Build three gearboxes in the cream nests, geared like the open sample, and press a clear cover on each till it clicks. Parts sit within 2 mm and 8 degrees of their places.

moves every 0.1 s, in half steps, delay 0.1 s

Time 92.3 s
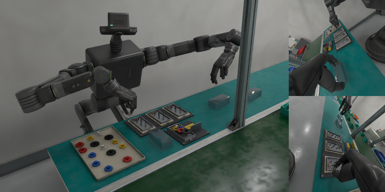C524 R477636525500600500600500508000t515535624i516556626m506544568r490541560l479540555e379602498 L588623574499600500573501568059t515490625i524416625m506416625r490460566l479461560e580597655

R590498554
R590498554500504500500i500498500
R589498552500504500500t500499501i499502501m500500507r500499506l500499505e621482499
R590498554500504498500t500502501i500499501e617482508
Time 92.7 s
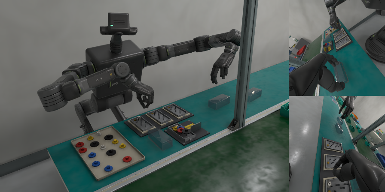C524 R496636536499600500600501505000t515539623i517551624m506544568r490541560l479540555e405598493 L588623574499600500573501568059t515490625i524416625m506416625r490460566l479461560e580597655

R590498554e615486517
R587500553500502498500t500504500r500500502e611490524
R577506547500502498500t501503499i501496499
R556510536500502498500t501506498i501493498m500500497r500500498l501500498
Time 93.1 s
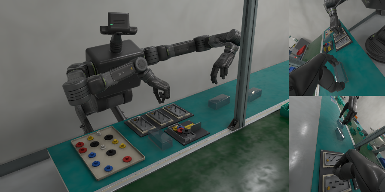C524 R515637547499600500600501503000t515539625i516552626m506544574r490540566l478539559e429595497 L588623574499600500573501568059t515490625i524416625m506416625r490460566l479461560e580597655

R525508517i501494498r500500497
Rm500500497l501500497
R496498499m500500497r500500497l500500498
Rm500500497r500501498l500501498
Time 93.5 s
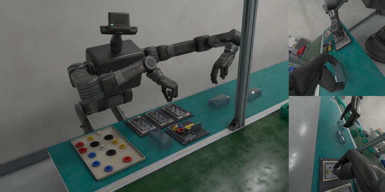C524 R523638552500600499600500502000t515540624i517551625m506544572r490540563l479539557e438595500 L588623574499600500573501568059t515490625i524416625m506416625r490460566l479461560e580597655

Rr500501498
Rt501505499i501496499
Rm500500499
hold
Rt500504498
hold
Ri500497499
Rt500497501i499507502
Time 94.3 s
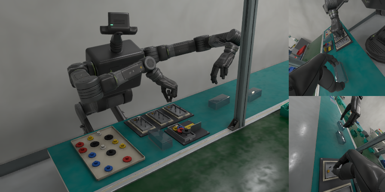C524 R523638552500600499600500502000t515540624i517551626m506544568r490541561l478540555e438595500 L588623574499600500573501568059t515490625i524416625m506416625r490460566l479461560e580597655

Rt500481503i498526503m500500502r500500501
Rt499466503i498546501m500500504r500500502l500499501
Rt501454498i499547497m500500506l500500502
Rt501465496i500532496r500500502l500500502
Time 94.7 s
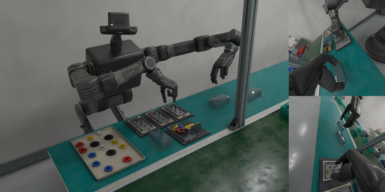C524 R523638552500600499600500502030t514517628i515580629m506544571r490541562l478540556e438595500 L588623574499600500573501568059t515490625i524416625m506416625r490460566l479461560e580597655

Rt501478495i500518495r500500502l500500502
Ri500509497r500500502
Rr500500502
Rt500499500l501500501
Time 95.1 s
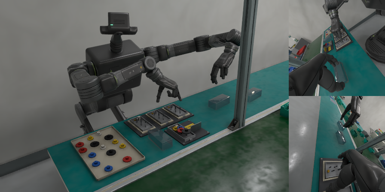C524 R523638552500600499600500502070t515488623i515603625m506544574r490541565l478540558e438595500 L588623574499600500573501568059t515490625i524416625m506416625r490460566l479461560e580597655

Ri500503499r500499501
hold
Rl500499501
hold
Rt500504501i500496501
R491498496500502500500t500505501i500495501
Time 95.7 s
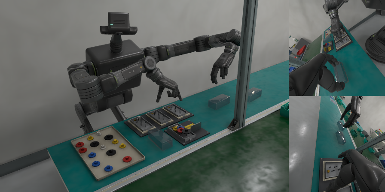C524 R523638552500600499600500502071t515488623i515604624m506544574r490540566l479539560e438595500 L588623574499600500573501568059t515490625i524416625m506416625r490460566l479461560e580597655

R484498492t500508501i500495501
R474496488500504500500t500507501i500499500
R469496485500504500500t500506500
R468498485500504500500t500505500
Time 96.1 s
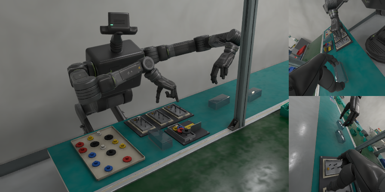C524 R520638550500600500600500500059t515496624i515594627m506544574r490540566l478539560e435596499 L588623574499600500573501568059t515490625i524416625m506416625r490460566l479461560e580597655

R467498483500504500500t500504500i500500498
R467498483500506500500t500505499i500497498
R468498485t499505497i499502499
R468498485500504500500t500505496i500510499
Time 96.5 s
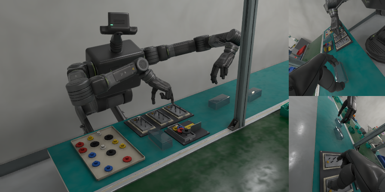C524 R514638547500600499600500497052t515501624i516592626m506544574r490540566l478539560e428596497 L588623574499600500573501568059t515490625i524416625m506416625r490460566l479461560e580597655

R469498483500504500500t500505493i500510499
R467498483500506500500t500504494
R467498483500506500500t500506491e466496496
R467498483500504500500t500506491
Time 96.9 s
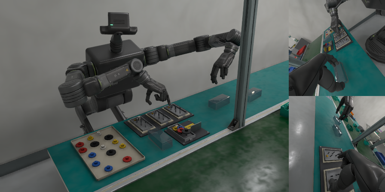C524 R507638543500600500600500494049t515508618i515601625m506544574r490540566l478539560e421597495 L588623574499600500573501568059t515490625i524416625m506416625r490460566l479461560e580597655

R469496483500504500500t501506491
R468498485500504500500t501506494
R468498485500506500500t501508497
R468498485t500506498i500493502m500500499r500500499l501500499
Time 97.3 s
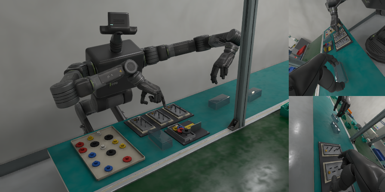C524 R501638540500600500600500490042t516516608i515602625m506544574r490540566l478539560e413596494 L588623574499600500573501568059t515490625i524416625m506416625r490460566l479461560e580597656

R469496483500504500500t500501500i500497501m500499500r500501500l501500500
R469498483500504500500t500503500i499493500
R468498485500506500500t501506500i500490496m500500501r500500501
R468498485500506502500t501509500i500490495
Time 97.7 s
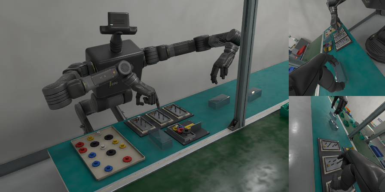C524 R495638536500600500599499487035t516520606i515597626m506543574r490540566l479539559e406597494 L588623574499600500573501568059t515490625i524416625m506416625r490460566l479461560e580597656

R467498483i500490489
R465504482500502500500i501489485
R465512482t500499500i501490487
R469516485500502500500t499489500i502490493e460508506
